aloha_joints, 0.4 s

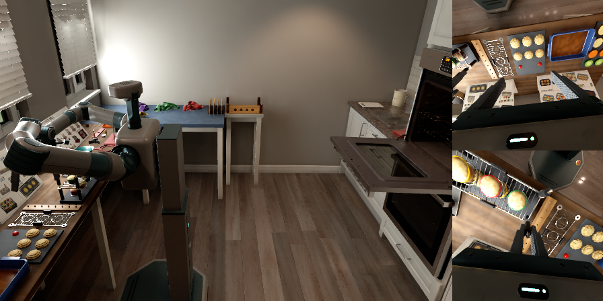R joints 97 28 -94 111 95 -87 65, 540 -81 172, 0 0 -100, -30 95 0, 17. L joints 146 55 -120 132 -74 77 -110, 479 272 356, 33 -1 -94, 1 100 -1, 126. Torso joints 747. Base. Camera -367 1487 1057, -1 -91 -42, -100 1 1
[2.550, 0.957, -2.101, 2.311, -1.294, 1.341, -1.920, 0.99, 1.690, 0.490, -1.642, 1.939, 1.663, -1.514, 1.134, 0.13, 0.747, 0.000, 0.000, 0.000]

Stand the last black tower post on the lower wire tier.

[2.550, 0.957, -2.101, 2.312, -1.294, 1.341, -1.920, 0.99, 1.674, 0.493, -1.651, 1.941, 1.644, -1.504, 1.133, 0.00, 0.747, 0.000, 0.000, 0.001]
